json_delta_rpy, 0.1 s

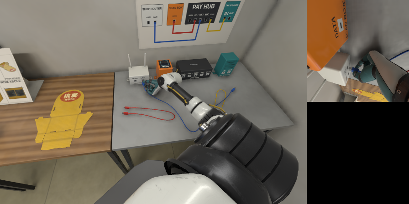R 547 -444 39, 93 36 -11, -10 -3 -99, 1, tips 17 36 124, 16 59 125, 7 45 63, -10 43 56, -22 42 51. Base. Head -43 52. Camera 54 -57 662, 44 -42 -79, -68 -74 1

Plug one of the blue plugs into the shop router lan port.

{"arm": {"grip": 0.00, "thumb": {"thumb_x": 0.0, "thumb_y": -2.0, "thumb_z": 0.0}, "index": {"index_x": -0.1, "index_y": 1.2, "index_z": 0.1}, "middle": {"middle_x": 0.0, "middle_y": -1.0, "middle_z": 2.1}, "ring": {"ring_x": 0.1, "ring_y": -1.2, "ring_z": 1.1}}}
